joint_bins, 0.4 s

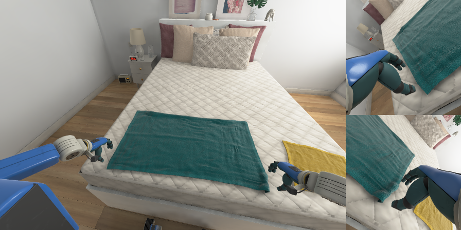R joints 9 97 -46 121 31 -30 69, 436 -408 75, 0 0 -100, 100 -1 0, 64, tips 15 7 124, 21 86 125, 4 86 125. L joints -13 81 -14 117 45 -40 41, 444 415 73, -1 0 -100, -100 1 1, 64, tips 15 -7 125, 21 -86 125, 4 -86 125. Torso joints 487. Base. Head 9 41. Camera 135 13 665, 74 11 -66, 15 -99 0

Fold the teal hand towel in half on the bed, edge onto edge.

127 119 128 127 122 122 129 171 128 128 128 128 128 128 128 128 128 128 121 125 129 118 125 131 168 128 128 128 128 128 128 128 128 128 128 128 128 128 128 128
